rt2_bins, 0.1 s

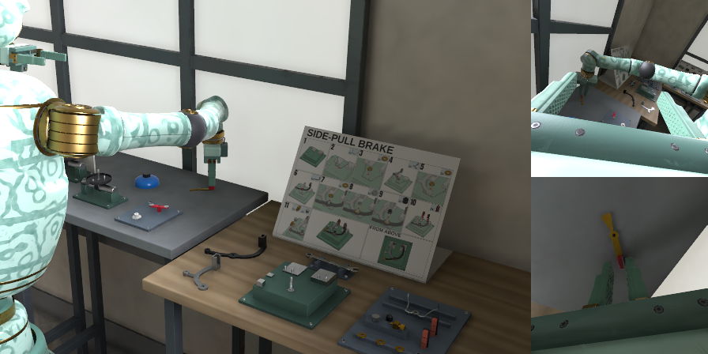R 638 -269 871, -1 1 -100, 89 46 0, 18. L 452 118 1223, 20 -98 -7, -97 -20 12, 110. Base. Camera -1049 -1130 1647, 86 35 -37, 39 -92 2

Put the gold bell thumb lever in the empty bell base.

0 128 128 123 128 128 128 213 128 128 128 128 128 128 0 128 128 128
